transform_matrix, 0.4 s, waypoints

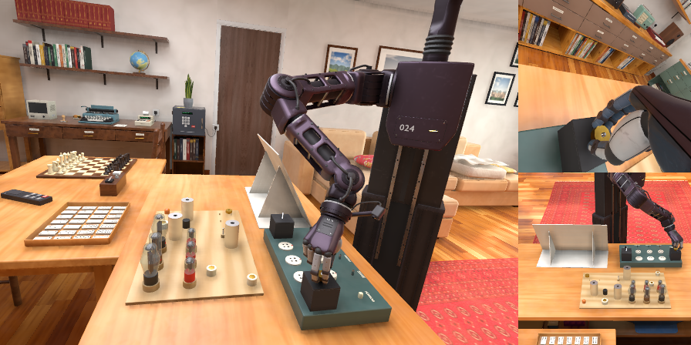R 498 -126 909, 0 0 -100, 100 -10 0, 15, tips 13 23 104, 21 48 105, 6 54 106, -8 34 48, -18 35 43. Base. Camera 1006 -31 1259, -85 -44 -28, -48 87 8
matrix: 0.097 0.995 -0.004 0.498 0.995 -0.097 0.003 -0.126 0.002 -0.004 -1.000 0.909; gripper: 0.015; thumb: 0.013 0.023 0.104; index: 0.021 0.048 0.105; middle: 0.006 0.054 0.106; ring: -0.008 0.034 0.048; little: -0.018 0.035 0.043
base: 0.000 0.000 0.000

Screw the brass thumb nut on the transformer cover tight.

matrix: 0.600 0.800 0.000 0.497 0.800 -0.600 0.001 -0.126 0.001 -0.001 -1.000 0.909; gripper: 0.001; thumb: 0.013 0.027 0.103; index: 0.020 0.046 0.104; middle: 0.005 0.051 0.105; ring: -0.008 0.035 0.047
